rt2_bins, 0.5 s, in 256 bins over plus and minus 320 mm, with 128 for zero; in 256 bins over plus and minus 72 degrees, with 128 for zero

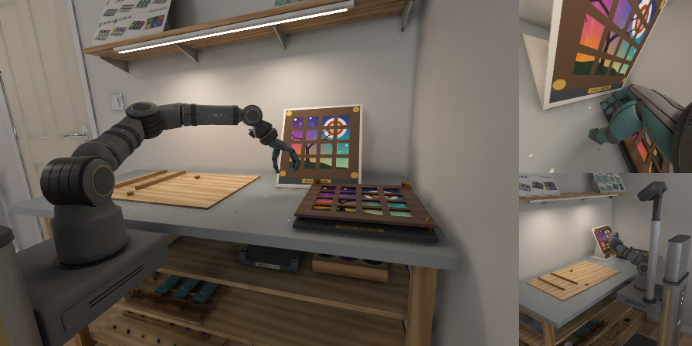R 541 -310 85, 0 0 -100, 49 -87 0, 39, tips 12 13 104, 18 65 105, 3 65 105. Base. Camera -294 -543 273, 91 36 -22, 35 -93 -6

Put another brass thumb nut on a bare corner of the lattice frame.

0 134 139 128 128 128 144 130 128 128 128 128 128 128 128 128 128 128 128 128
